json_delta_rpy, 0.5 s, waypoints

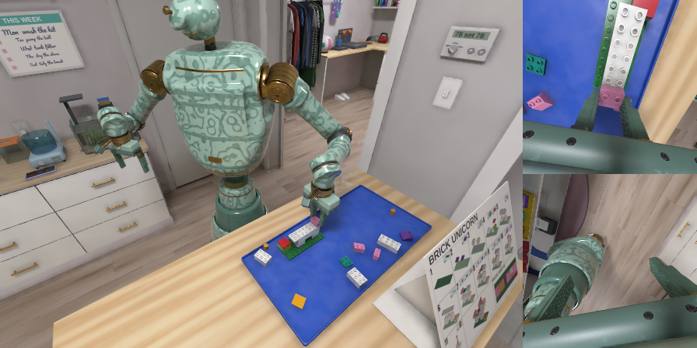R 241 -337 147, -3 0 -100, 0 -100 0, 110. L 247 413 81, 1 1 -100, -60 -80 -1, 30. Base. Camera 825 427 686, -76 -27 -60, -32 95 -3

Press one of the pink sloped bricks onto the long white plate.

{"right": {"position": {"x": 0.7, "y": 1.3, "z": 0.5}, "rotation": {"roll": -0.1, "pitch": 0.0, "yaw": 0.0}}, "left": {"position": {"x": 0.0, "y": -0.2, "z": -2.0}, "rotation": {"roll": -0.1, "pitch": -0.1, "yaw": -0.1}, "grip": 0.41}, "base": {"forward": -0.3, "left": -0.1, "turn_left": 0.0}}
